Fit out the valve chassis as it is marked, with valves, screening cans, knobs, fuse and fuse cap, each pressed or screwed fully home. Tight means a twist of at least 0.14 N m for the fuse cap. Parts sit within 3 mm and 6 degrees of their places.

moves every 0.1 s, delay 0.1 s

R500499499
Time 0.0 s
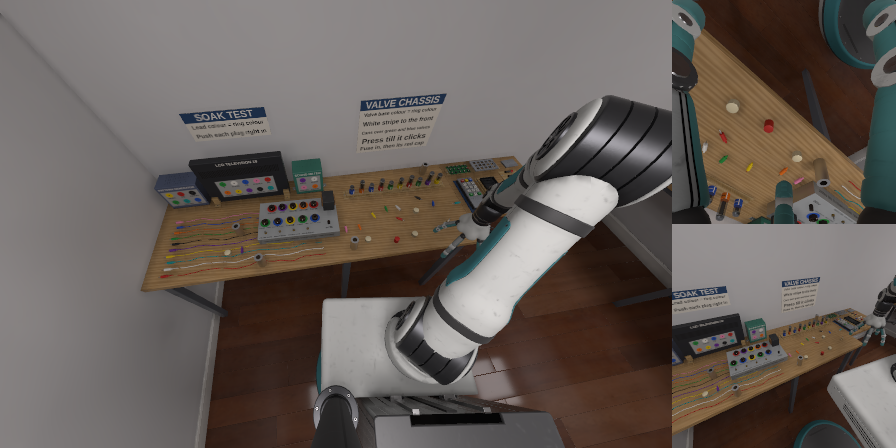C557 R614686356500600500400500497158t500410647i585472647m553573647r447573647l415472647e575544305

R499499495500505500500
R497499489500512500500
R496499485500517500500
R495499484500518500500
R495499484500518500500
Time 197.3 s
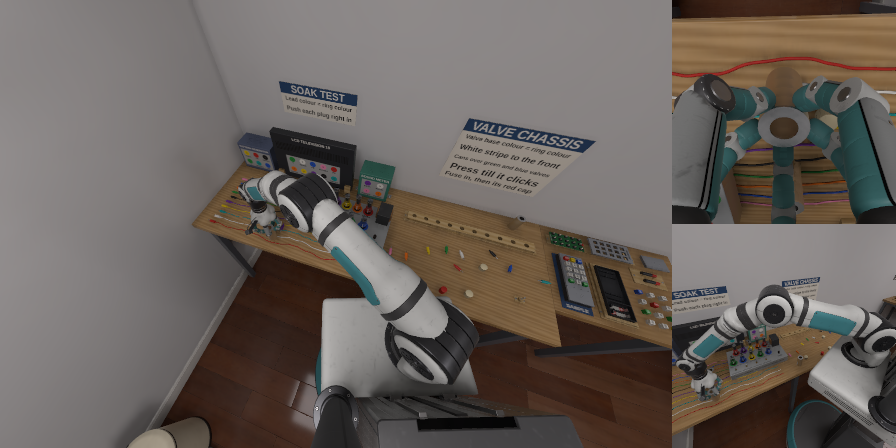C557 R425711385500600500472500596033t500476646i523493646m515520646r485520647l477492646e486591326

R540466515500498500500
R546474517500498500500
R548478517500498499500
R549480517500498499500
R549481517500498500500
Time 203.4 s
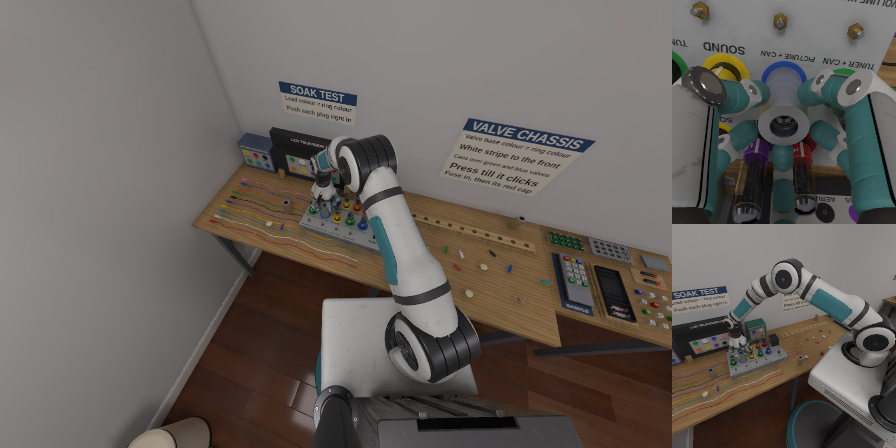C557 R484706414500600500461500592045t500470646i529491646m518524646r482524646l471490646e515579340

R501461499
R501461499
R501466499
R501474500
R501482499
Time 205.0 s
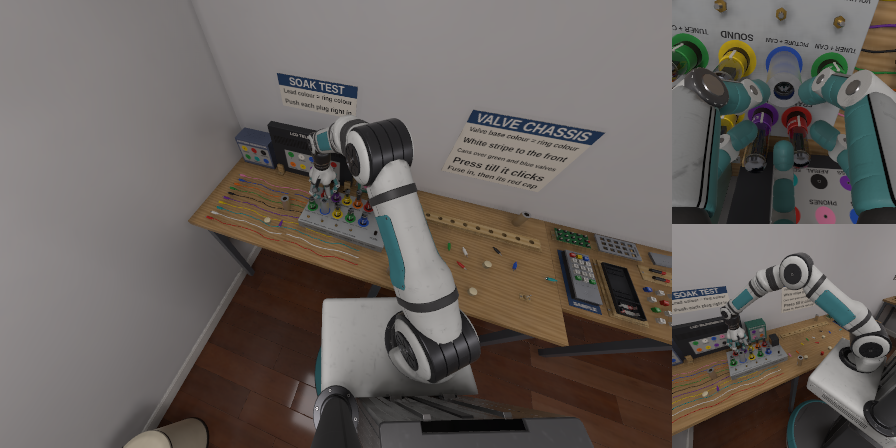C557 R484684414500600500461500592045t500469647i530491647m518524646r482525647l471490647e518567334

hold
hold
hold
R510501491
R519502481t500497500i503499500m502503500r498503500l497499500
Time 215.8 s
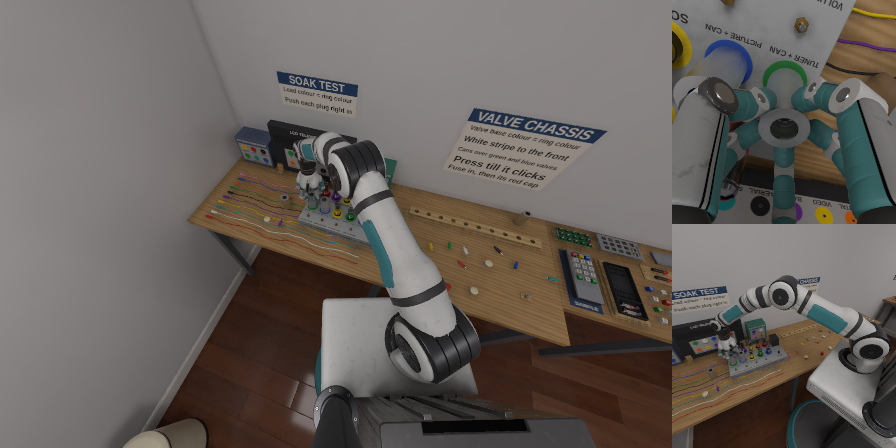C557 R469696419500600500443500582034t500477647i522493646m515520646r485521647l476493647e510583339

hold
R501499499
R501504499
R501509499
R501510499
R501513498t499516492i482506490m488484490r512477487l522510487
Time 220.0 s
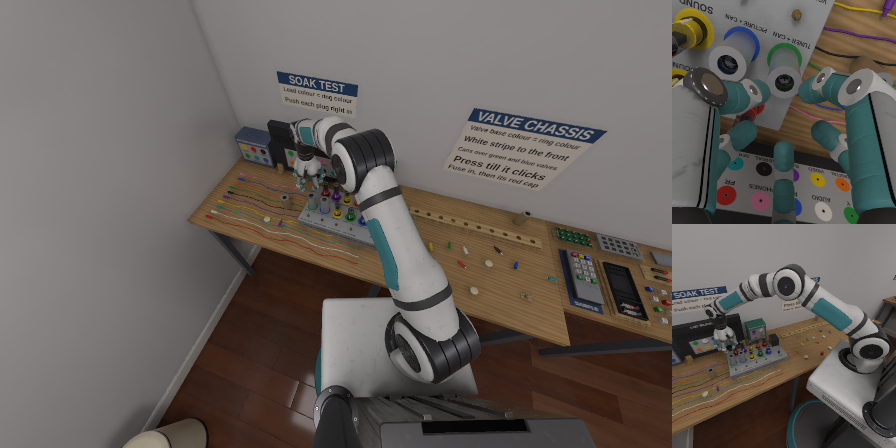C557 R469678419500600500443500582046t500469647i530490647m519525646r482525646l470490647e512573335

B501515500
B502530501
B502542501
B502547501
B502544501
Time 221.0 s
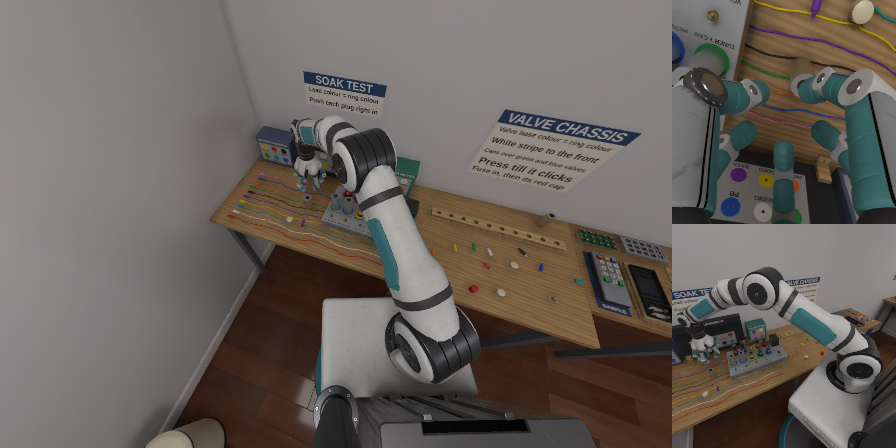C557 R471678419500600500443500582046t500469647i530490647m519525646r482525646l470490647e514573335

hold
hold
hold
hold
hold
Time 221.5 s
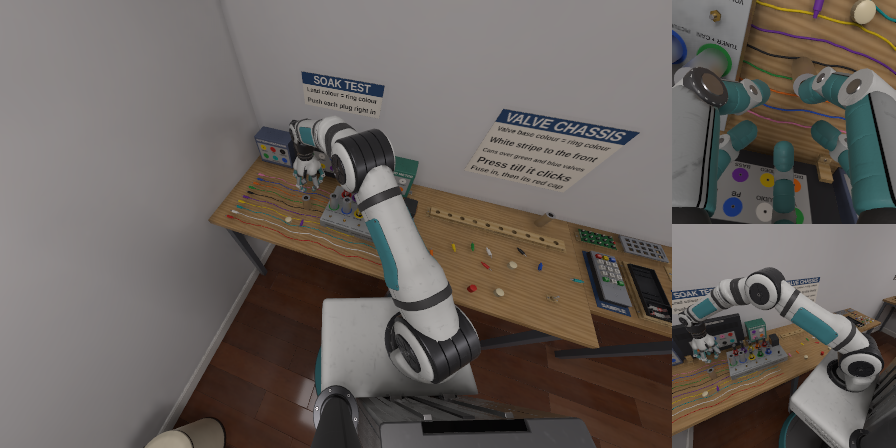C557 R469678419500600500443500582046t500469647i530490647m519525646r482525646l470490647e512574335

R497506500500504500500t500497500i502500500m501502500r499502500l498499500
R492514502500508500500l497499500
R488521503500512500500t500497500
R487524504500514500500r499501500
R487525503500514500500
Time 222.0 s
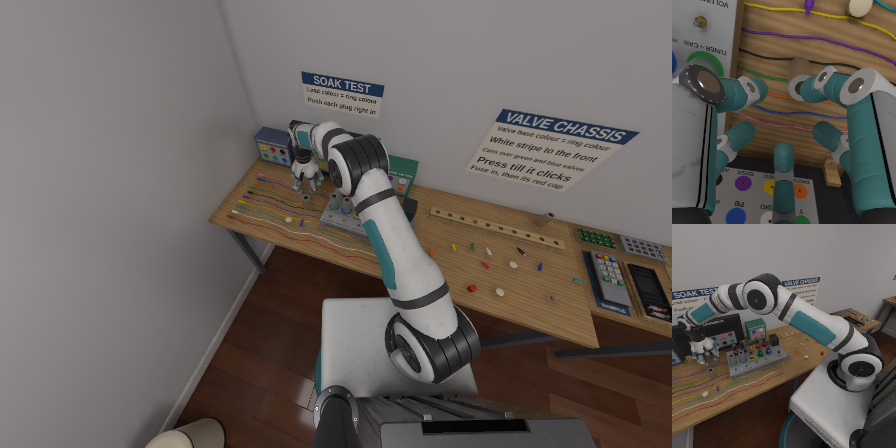C557 R466683420500600500452500588050t500467647i532490647m519527646r481527646l468490647e509579337

R488523503501513500500
R491517503501511501500m500501500
R494512502501508501500
R497505500
R499501499500501500500
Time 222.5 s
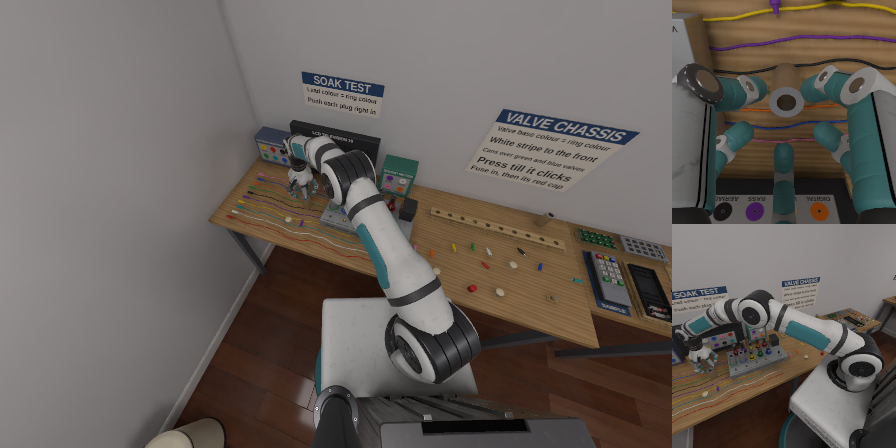C557 R460695422500600500472500596052t500466647i532490647m520527646r480527646l468489647e506590340

hold
hold
R503506504
R505514509
R506524509
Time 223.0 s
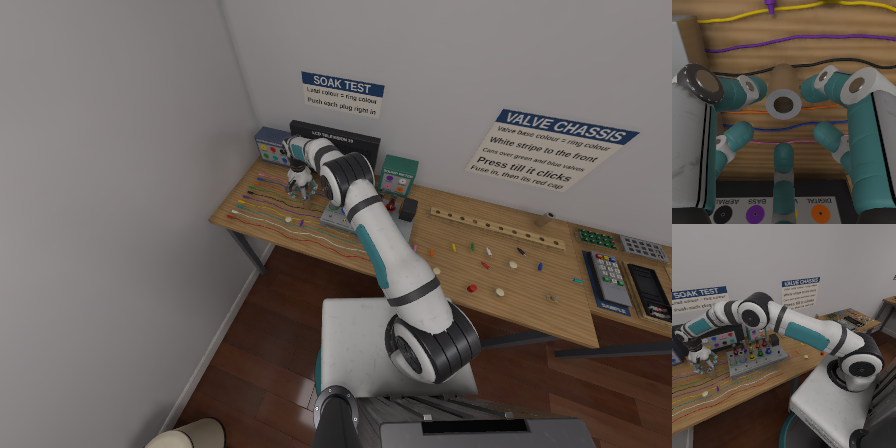C557 R460696423500600500473500596052t500466647i532490647m520528646r480527646l468489647e505592341

R504528507
R503526503
R502518500
R501508498
hold
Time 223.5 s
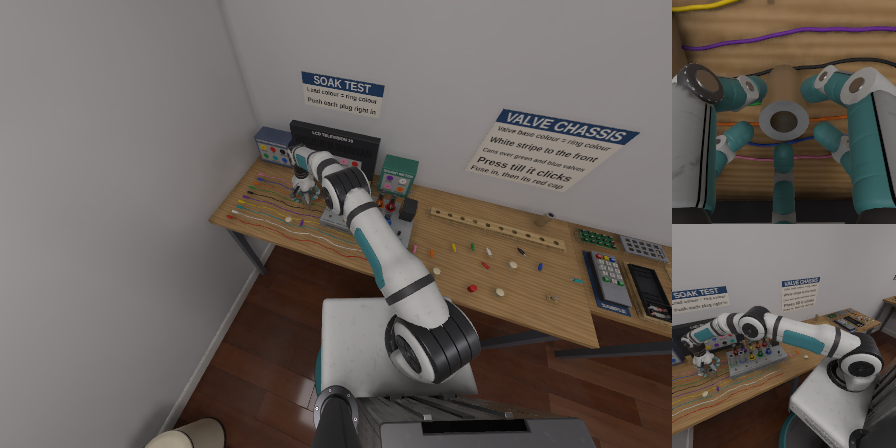C557 R461709426500600500473500596052t500466647i532490647m520528646r480527646l468489647e505605344

R501498499
Rt500502500i498500500m500499500r501499500l502501500
Rt500505500i495501500m498496500r503496500l505502500
R501499499
Rt500505500i495502500m497497500r503496500l505502500
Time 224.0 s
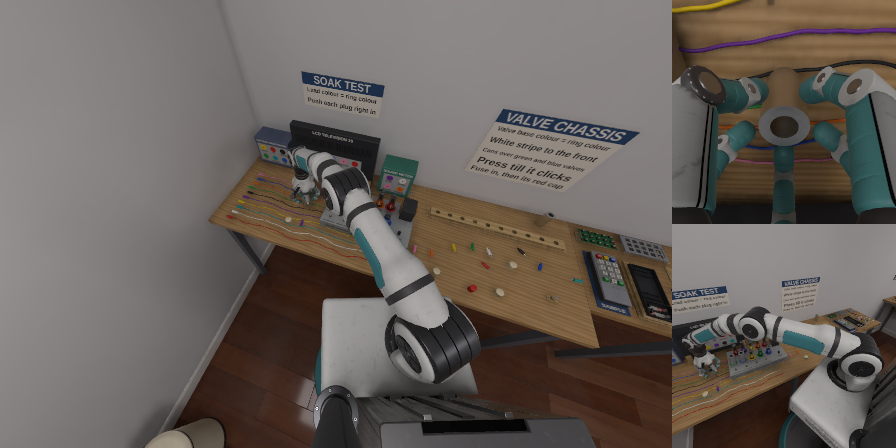C557 R461710426500600500473500596047t500469647i529490647m519526646r482525646l470490647e505605344

Rt500505500i495502500m497497500r503496500l505502500
Rt500505500i495502500m497497500r503496500l505502500
Rt500505500i495502500m498496500r503496500l505501500
Rt500500499i499500500m498496500r500500499l501500500
Rt500504498i493502497m497496498r504495497l506502497
Rt500512494i483505491m491487492r510486491l517505491
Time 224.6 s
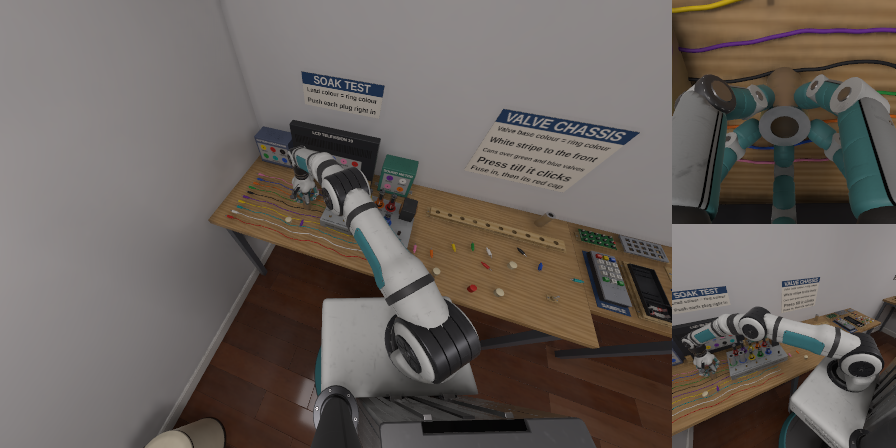C557 R461710426500600500473500596037t500474647i525492648m516522647r484522647l475492648e505605344

Rt500519490i474508484m485480486r516478486l526508484
Rt500521489i471509482m484478484r517477484l528509483
hold
Rr516478485
Rt500519490
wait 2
R501486499
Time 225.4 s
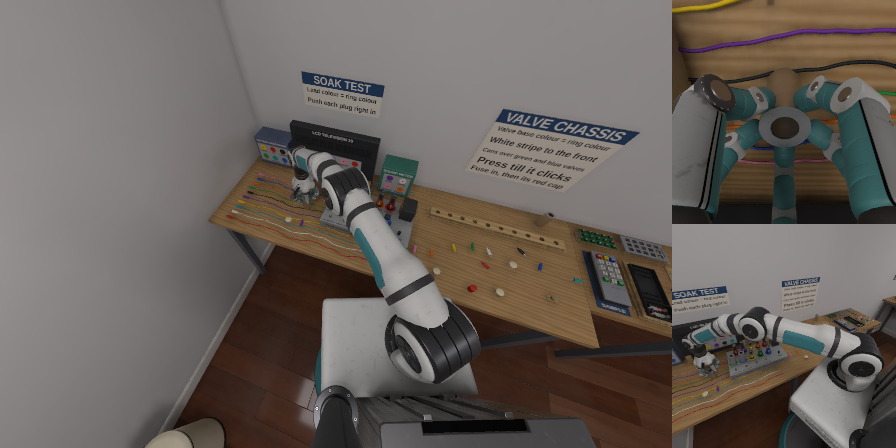C557 R461710426500600500473500596033t500476646i524493646m515520646r486520646l477493646e505605344

R501472499
R503457498
R507450496
R514447494
R523451491500501500500
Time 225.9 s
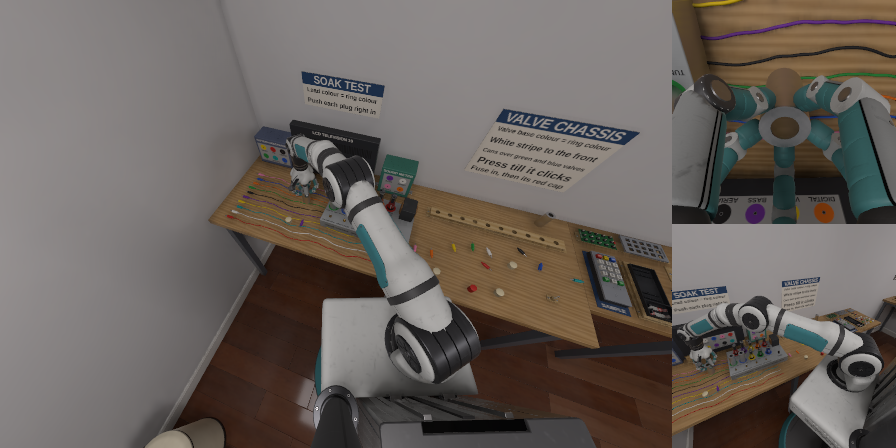C557 R462694426500600501473499596033t500476646i524493646m515520646r486520646l477493646e507593342

R534460486
R543470483499502500500
R549480481499502500500
R551487480500502500500
R552490479500502499500
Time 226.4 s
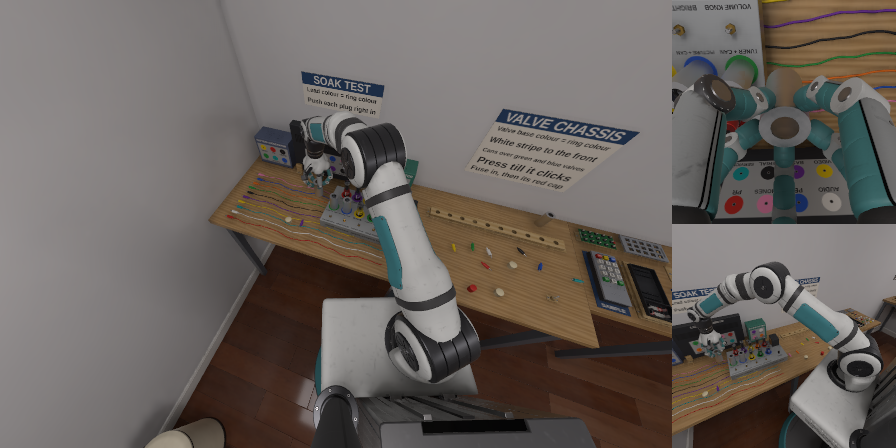C557 R481676419500600500475499597033t500476646i524493646m515520646r486520646l477493646e517568334

R552491479500502499500i471507482l526508484
R552492479499502500500
R552492479499502500500
R551492480500502500500
R550492480500502499500
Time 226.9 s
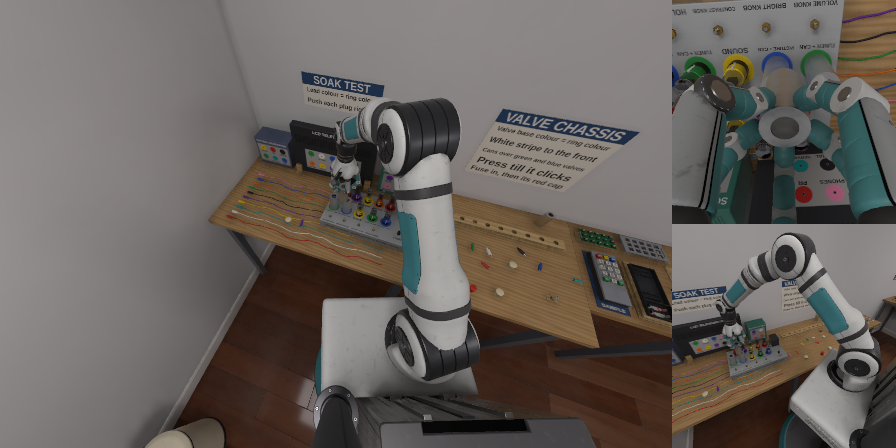C557 R508672409500600500479500598033t500476646i524493646m515520646r486520646l477493646e530553326

R547493481
R542495484500502500500
R535497486
R528499488
R520502492499501499500
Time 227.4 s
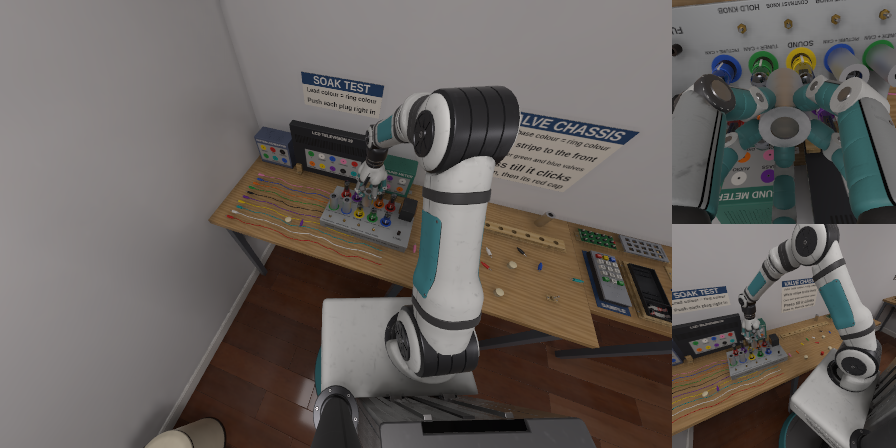C557 R531669400499600501482499598033t500476646i524493646m515520646r486520646l477493646e540546318

R514504494
hold
hold
R501499499
R501499499
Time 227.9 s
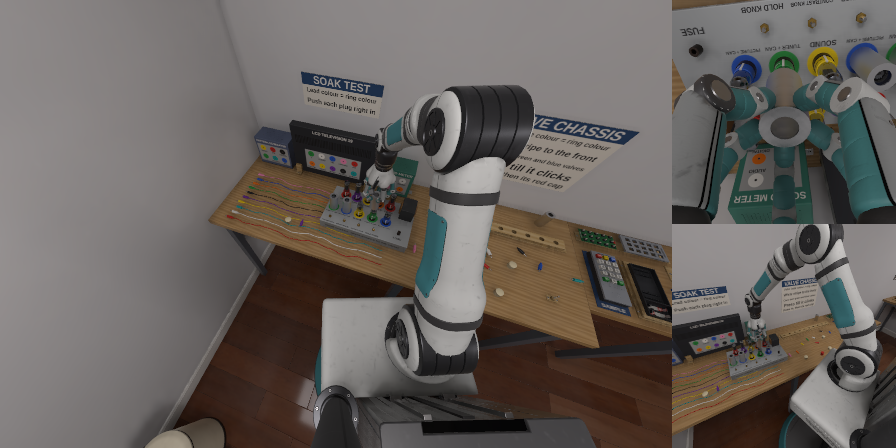C557 R538670398500600500483500598033t500476646i524493646m515520646r486520646l477493646e543545318

R502500500
R504506505500499500500
R507515510500498500500
R507528510501498500500
R505538506
R503541502m485478484r515478486
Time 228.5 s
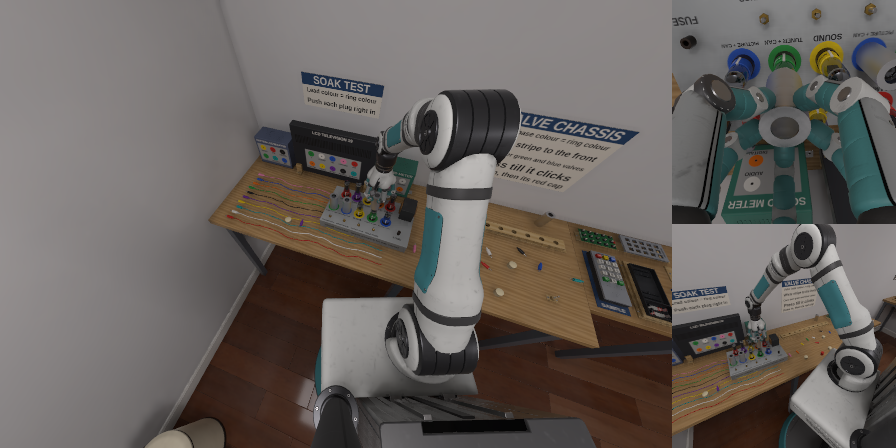C557 R539677402500600500481500598033t500476646i524493646m515520646r486520646l477493646e543549323

R502538500
R501530499
R501521498
R501510498
hold
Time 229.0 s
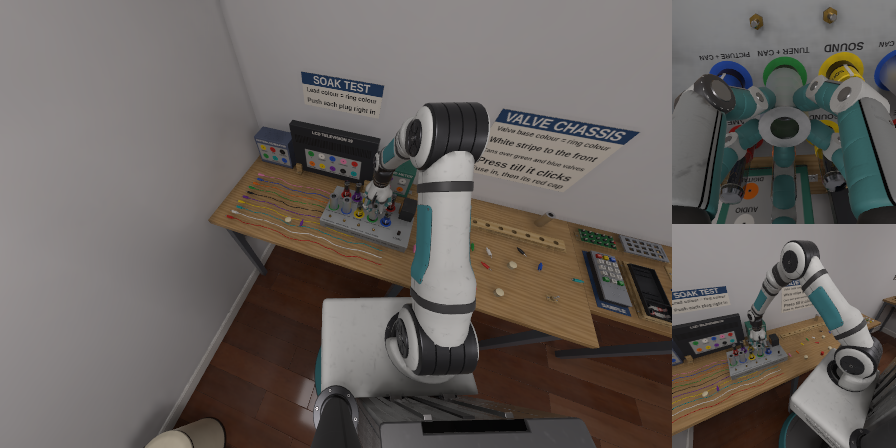C557 R540696402500600500480500598033t500476646i524493646m514520645r486520646l477493646e543558332

R501499499
hold
R501500500
R501505499
R501509499
R501511499
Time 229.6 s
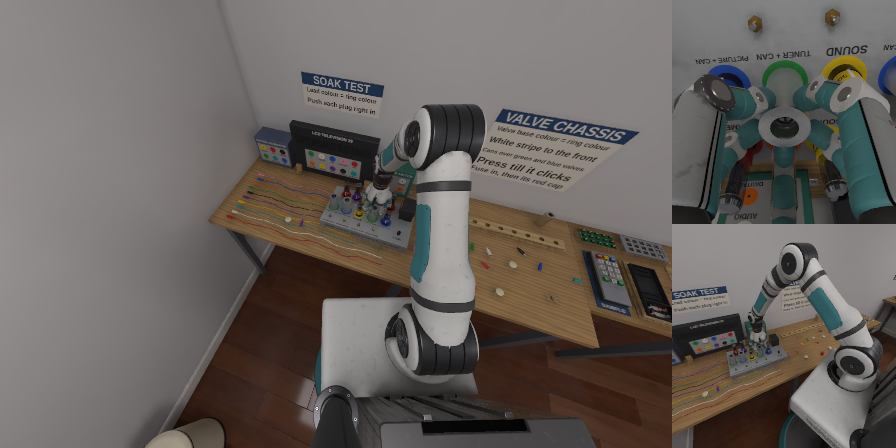C557 R540698402500600501480499598033t500476646i523493646m514520645r486520646l477493646e543559333

R501512499
R501514499i472509484r516478484l527509484
R501516498
R501516498
R501515498
R501509498
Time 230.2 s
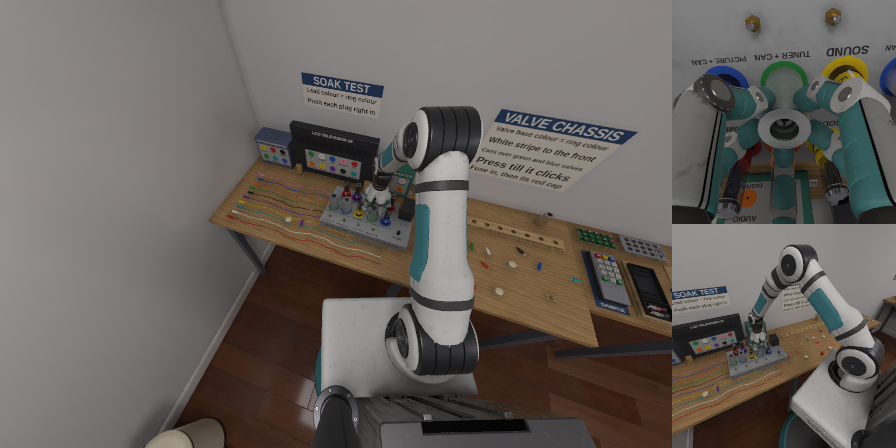C557 R540699404500600501480499598033t500476646i524493646m514520645r486519645l477493646e543561336

R501503498i472508483m485479486
R501499498
R501496498
R501496498
hold
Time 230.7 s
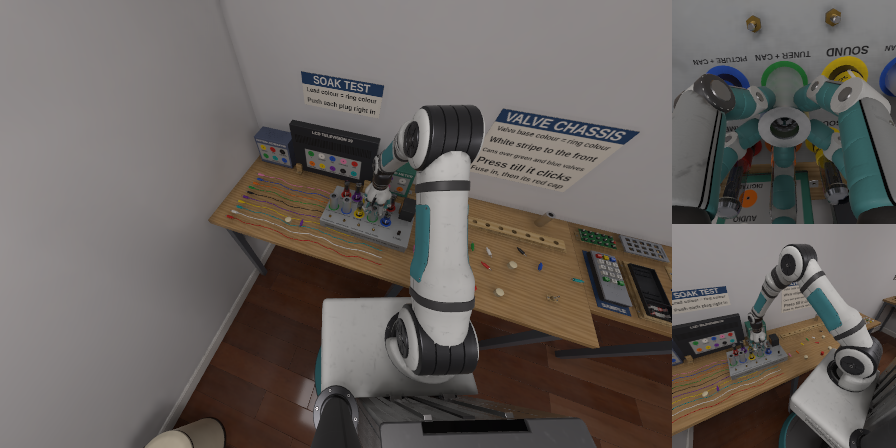C557 R540698403500600500480500598033t500476646i524493646m515520645r486519645l477493646e543560334

hold
R501497499t500510495i485504493m492489494r509488493l514505493
R501498499t500499500i499500500m500499500r500499500l501500500
R501499499i501500500m501500500r499500500l499500500
hold
Rt500500499i500500499m500500499r500500499l500500499
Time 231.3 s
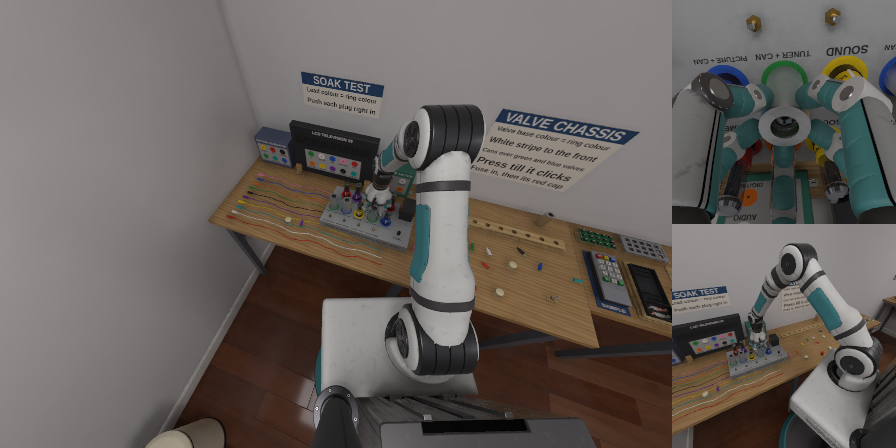C557 R540698403500600501480499598037t500474647i526493647m516522646r485521646l475492647e543560334

Rt500499499i500500499m500500499r500500499l499500499
Rt500496499i503499499m502503499r498503499l497499499
R501499499t500496500l497499500
R501492499t500498500
R501481499t500499501i502499501m501501501r499501501l498499501
R501469499m500500501
R501460499m500500501r499501501
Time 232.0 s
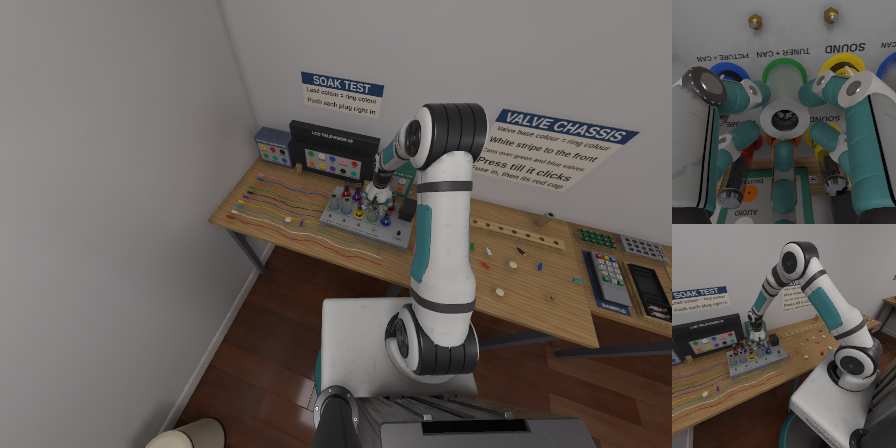C557 R540695403500600501480499598044t500470646i529492646m518524645r483524645l472491646e543558332

R501461499i500499500m500500501l499500500
R501471499
R501483499
R501492500
hold
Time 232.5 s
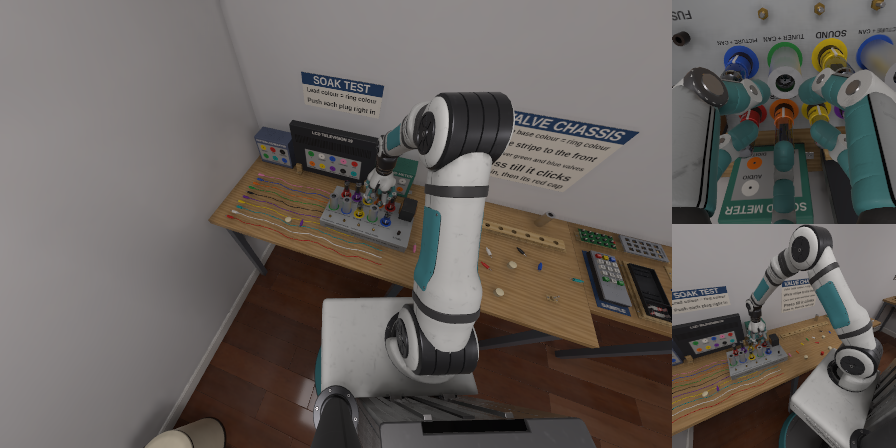C557 R540678403500600501480499598046t500469647i530491647m518525646r482525646l471491646e543550324

hold
hold
hold
B500499500
B499492500
B496478500
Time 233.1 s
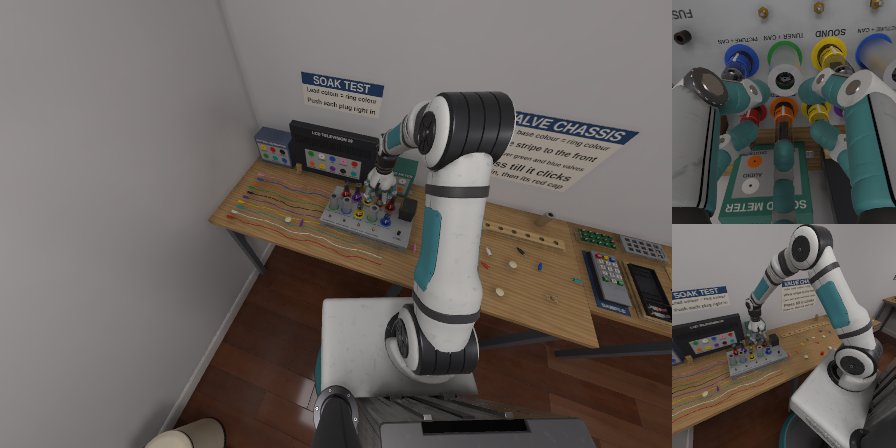C557 R540678403501600501480499598046t500469647i530490647m518525647r482525646l471491646e543550324

R503499498500499501500 B493463500
B491452499
B491446499
B491445499
B491450499
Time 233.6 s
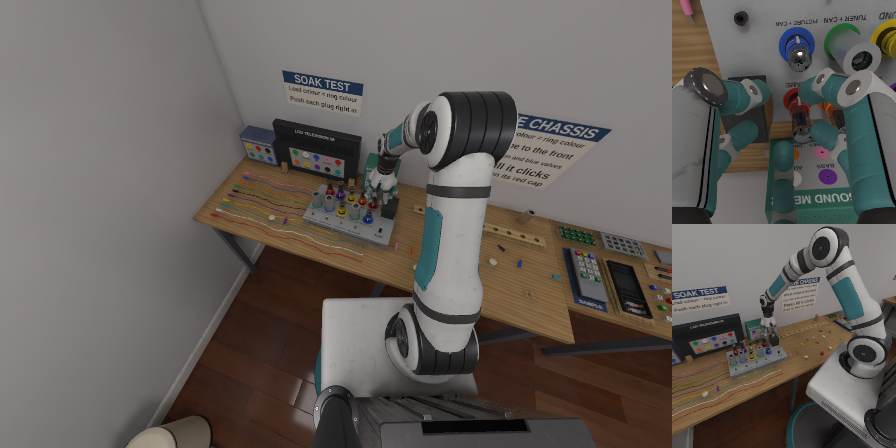C557 R540678403500600501480499598046t500469647i530490647m518525647r482525646l471491646e540550324

B492460499
B495473500
B498488500
B500492500
B502482500
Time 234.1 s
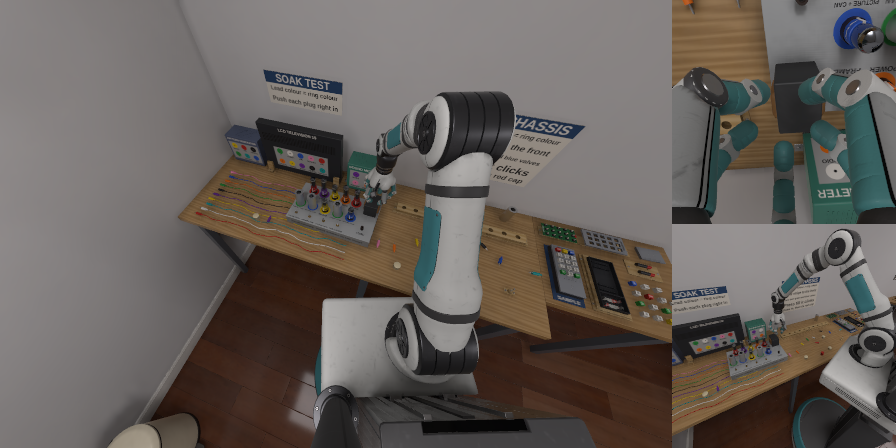C557 R539678403500600501480499598046t500469647i530490647m518525647r482525646l471491646e542550324

B503465500
B503451500
B503443500
B504441500
B504445500
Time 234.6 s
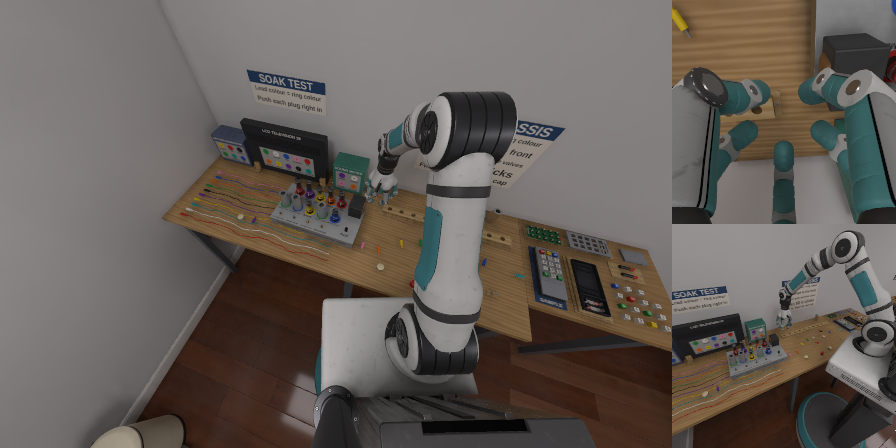C557 R541678403500600501480499598046t500469647i530490647m518525647r482525646l471491646e540550324

B503453500
B502465500
B501479500
hold
hold
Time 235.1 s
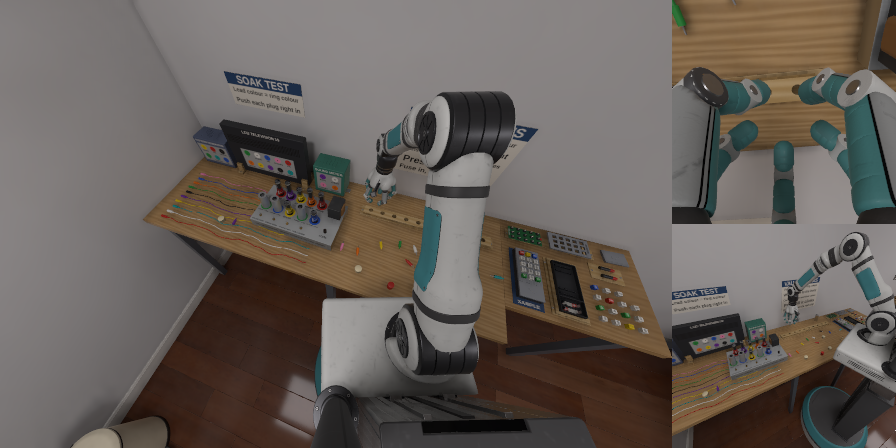C557 R539678403499600501480499598046t500469647i530490647m518525647r482525646l471491646e541550324

hold
hold
hold
R515501499500502500500 B500500500
R528503499500503500500
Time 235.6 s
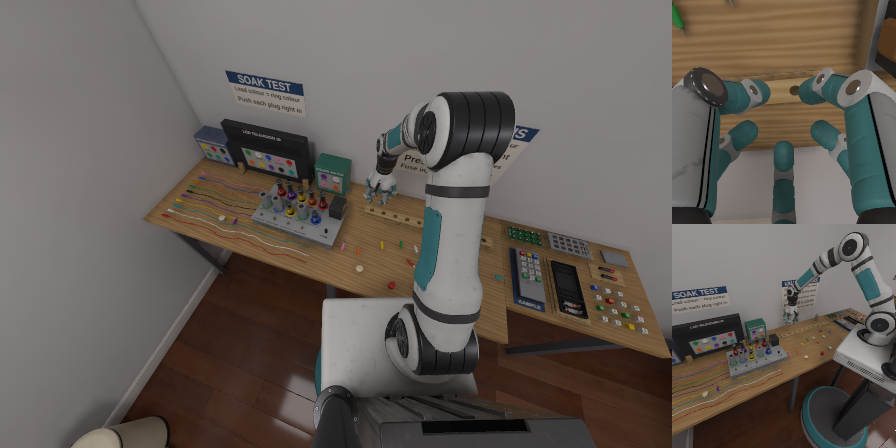C557 R540678403500600501480499598046t500469647i530490647m518525647r482525646l471491646e543550324

R541505499500505500500
R550506500500506500500
R556507500500507500500
R556508499500507500500
R556507499501507500500
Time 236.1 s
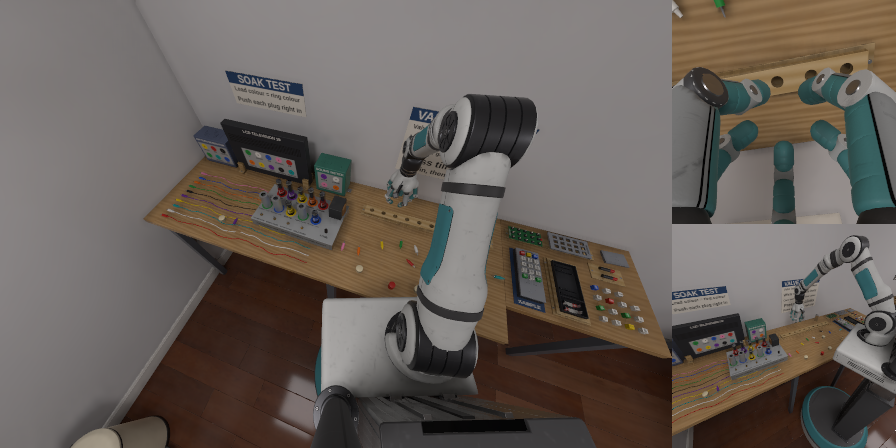C557 R565682403500600500490500600046t500469647i530490647m518525647r482525646l471491646e553552326

R555507499501507500500
R556507500500507499500
R556508499500507499500
R555507499500507499500
R555507499500507500500
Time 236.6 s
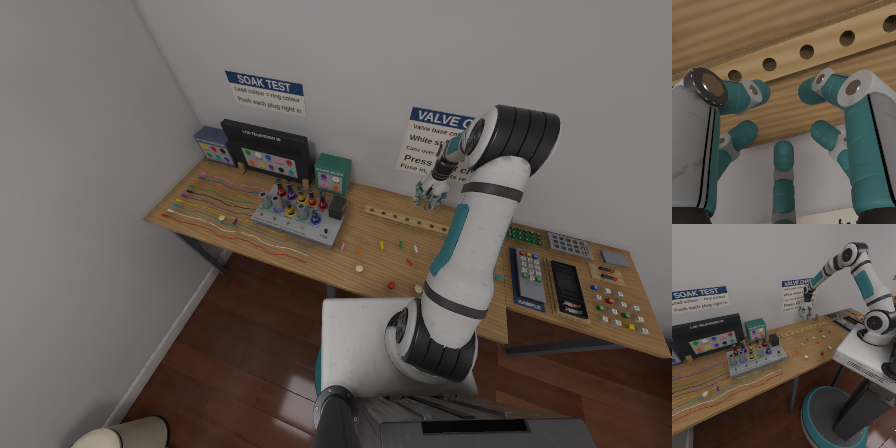C557 R594686404500600501503499600046t500469647i530490647m518525647r482525646l471491646e567558329

R555507500500507500500
R555507500500507499500
R555507499500507499500
R554507499501507499500
R554507499501507499500
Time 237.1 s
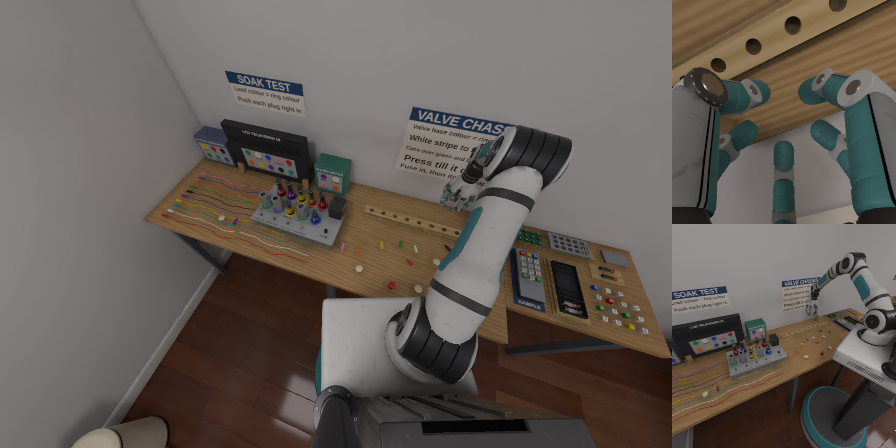C557 R624690404500600500516500599046t500469647i530490647m518525647r482525646l471491646e581569331

R553507499500507500500
R549506500500506500500
R543505500500505499500
R536504499500505499500
R529504499501504499500
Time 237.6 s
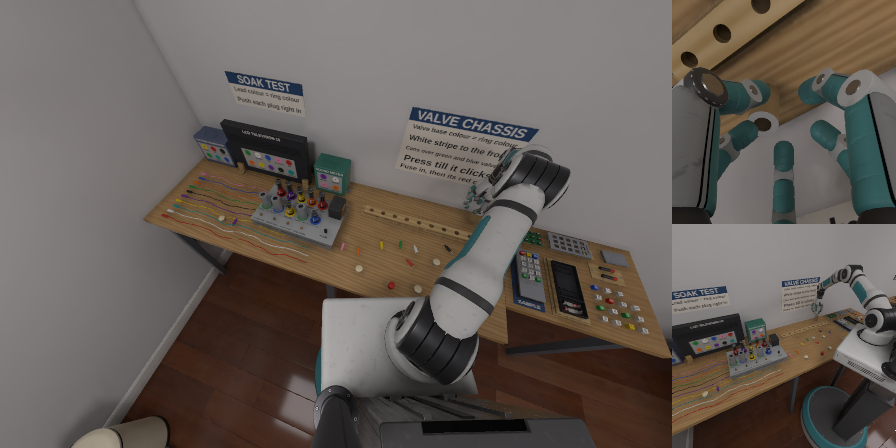C557 R650694405500600500527500596046t500469647i530490647m518525647r482525646l471491646e594584332

R521502499501503499500
R514501499
R507500499500501500500
hold
hold
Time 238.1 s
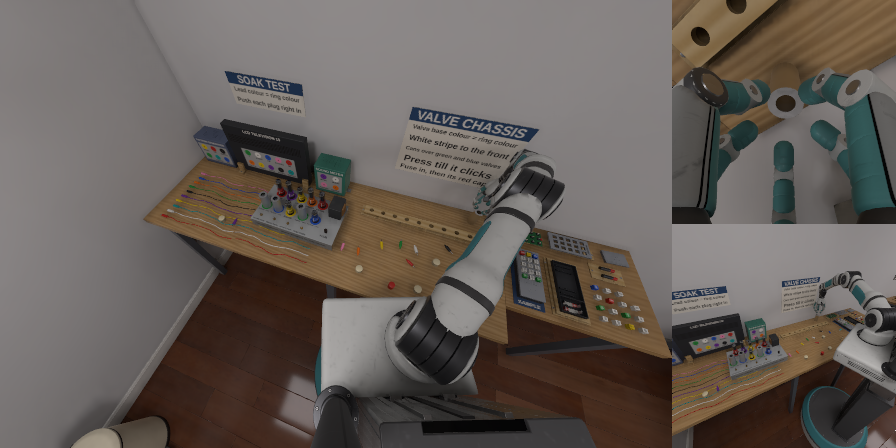C557 R659696405500600500531500595046t500469647i530490647m518525647r482525646l471491646e599593332

hold
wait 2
R498498500
hold
hold
R498499499
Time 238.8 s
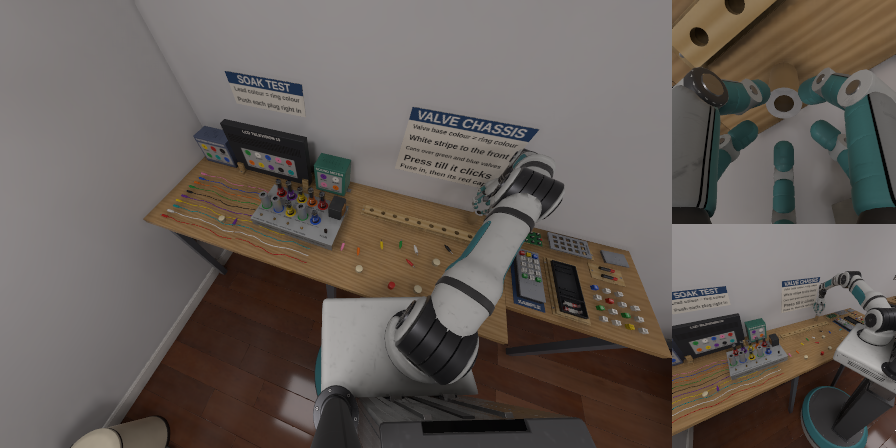C557 R659696406500600500531500595046t500469647i530490647m518525647r482525646l471491646e599593332

hold
hold
R504506502
R508515505
R508525505
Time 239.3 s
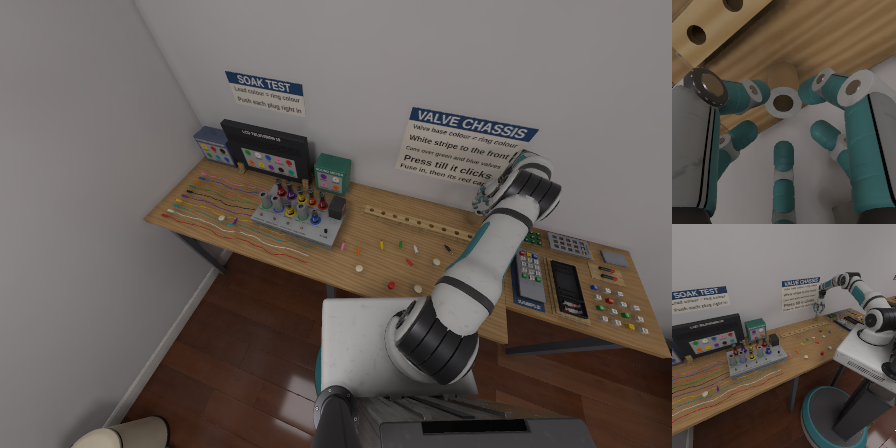C557 R660698407500600500531500595046t500469647i530490647m518525647r482525646l471491646e600595333

R505529503
R502525501
R500517500
R499508499
hold
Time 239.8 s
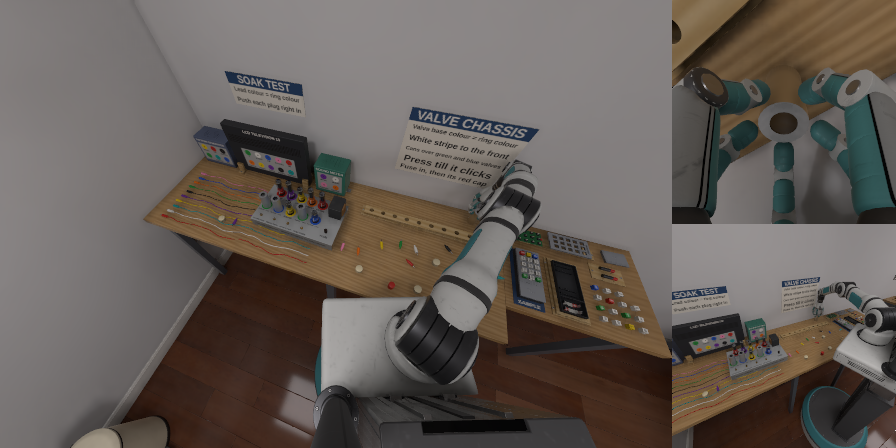C557 R662710408500600500531500595046t500469647i530490647m518525647r482525646l471491646e601610334

hold
Rt500502500i498501500m499499500r501500500l501500500
Rt500505500i495502500m497496500r502497500l505501500
R499499499t500505500
Rt500505500i495501500m497496500r502497501l505502500
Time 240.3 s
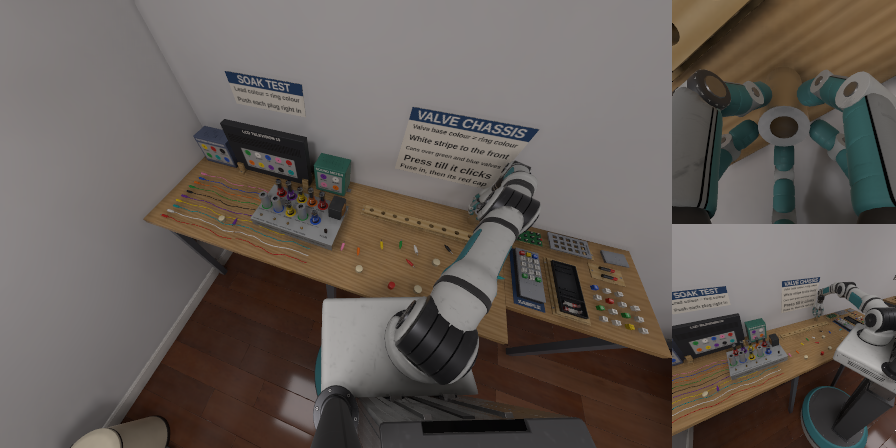C557 R662711408500600500531500595041t500472647i527491647m517523647r483524646l473491647e601610334

Rt500505500i494501500m497496500r502497501l505502500
Rt500500499i494502500m499500500r503496500l500501500
Rt500504498i494502497m496495497r504495497l506502497
Rt500512494i484505491m489485491r510486491l517505491
Rt500520490i475508483m484478484r516479484l527508484
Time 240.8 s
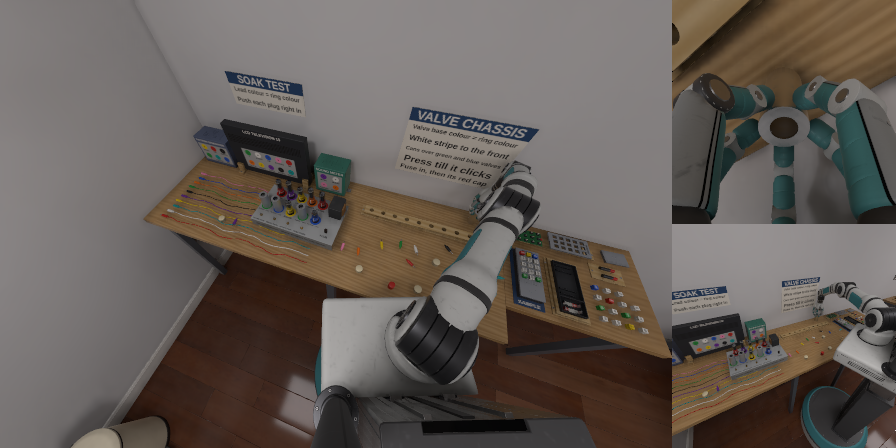C557 R662711408500600500531500595036t500475646i524492647m515521647r484521647l475492647e601611334

Rt500520489i473509482m483477483r517477483l528509482
Ri474509483m484478484r516478484l527509483
Ri475508484
hold
Rl527510483
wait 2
R499486499
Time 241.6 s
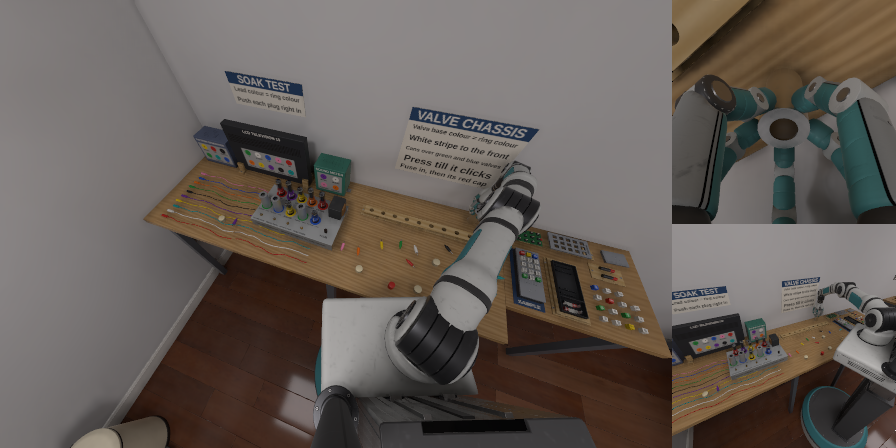C557 R662711408500600500531500595033t500477646i522493646m515520646r485521646l476492646e601611334

R497472499
R486461499
R473459497500499500500r515477484
R460465497500498500500
R451476496500498500500
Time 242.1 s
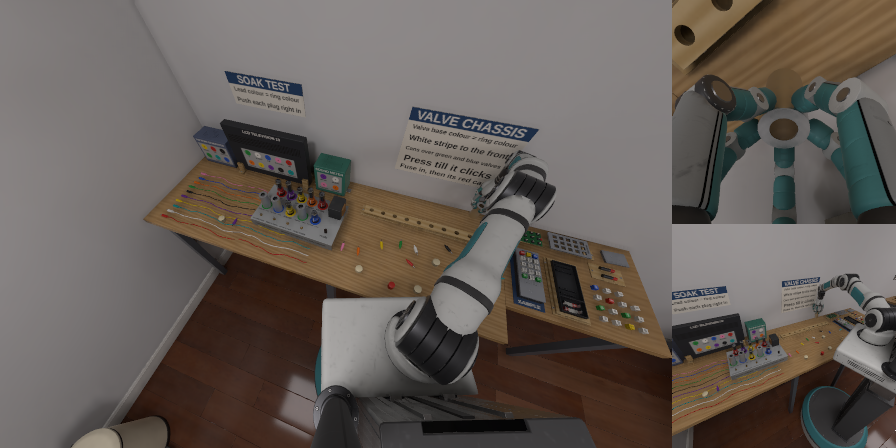C557 R656697408500600501531499595033t500477646i522493646m515520646r485521646l476492646e598594333

R445485496500498500500
R444489496499497500500
R444492496499497500500
R444493496500498501500
R444492496500498501500
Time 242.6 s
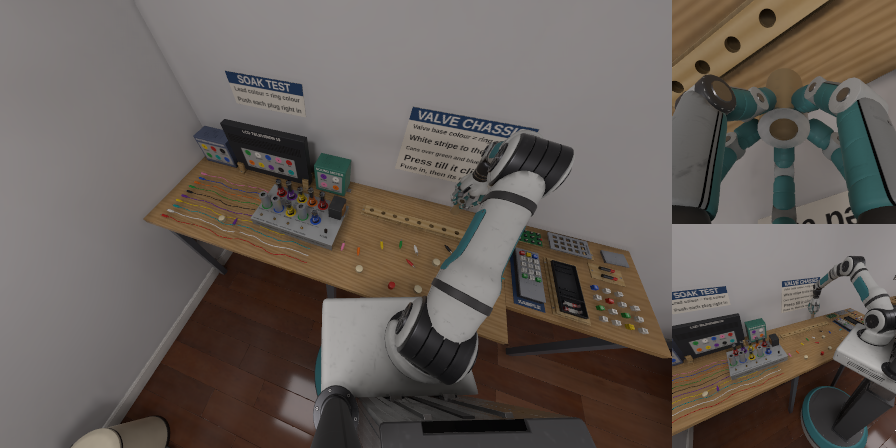C557 R629689406501600501526499596033t500477646i522493646m514520646r485521646l476492646e584571331

R444492496500497501500
R444492496
R444493496500498500500
R444493496500497500500
R445493496
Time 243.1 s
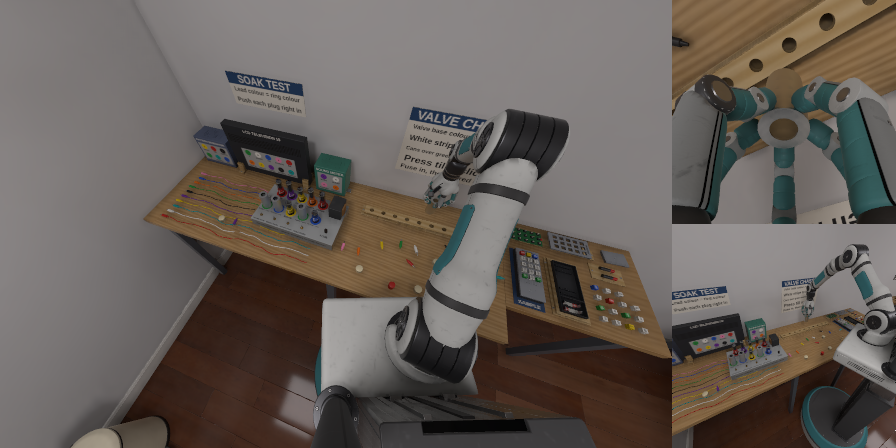C557 R599685404501600501523499597033t500477646i522493646m514520646r485521646l476492646e569559328

R445492496500498501500i475509484r514476484
R445492496500497501500
R445493496499497501500
R445493496499498500500
R445493496500498500500
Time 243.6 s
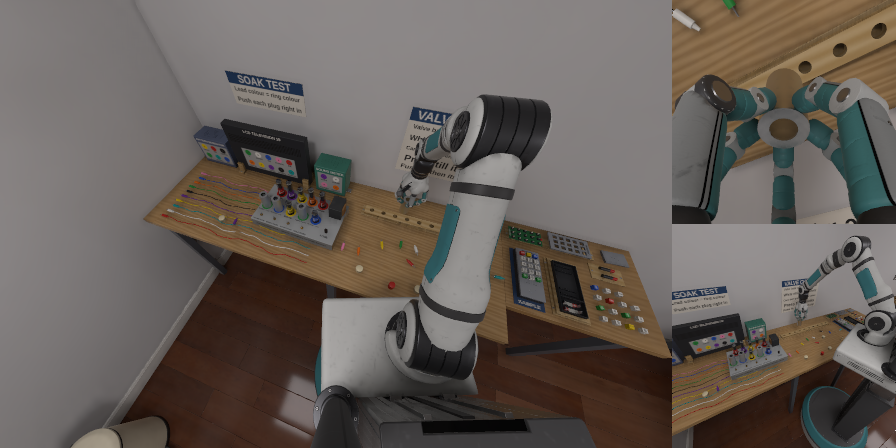C557 R569682402500600501518499598033t500477646i522493646m514520646r485520646l476492646e556552325

R445493496500497501500
R445493496500497501500
R445493496500498501500
R445493496500498501500
R446492496500498501500
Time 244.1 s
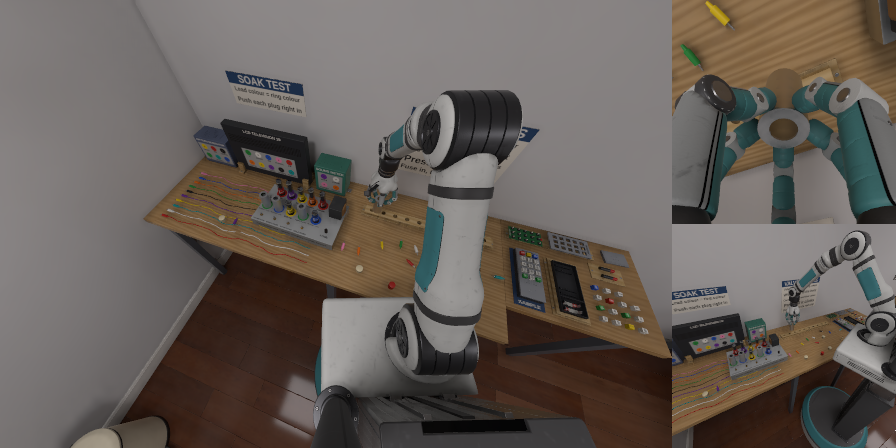C557 R539678399501600500513499599033t500477646i522493646m514520646r485520646l476492646e543549322

R446492496500497500500
R446493497
R446493496500498501500
R446493496500497501500
R446492496500497501500
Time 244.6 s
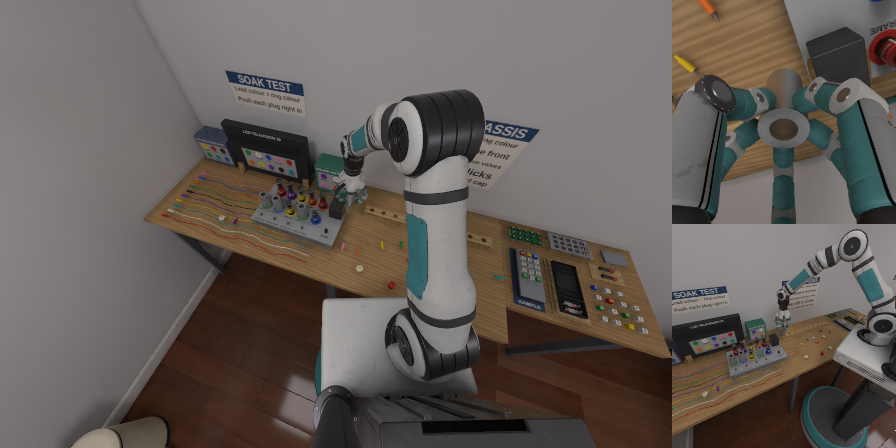C557 R509675397501600500509500600033t500477646i522493646m514520646r485520646l476492646e531549320

R447493496500498501500i475507484m485478485l527511483
R452494497500498501500
R457494497500498501500
R464495497
R471495497500499500500
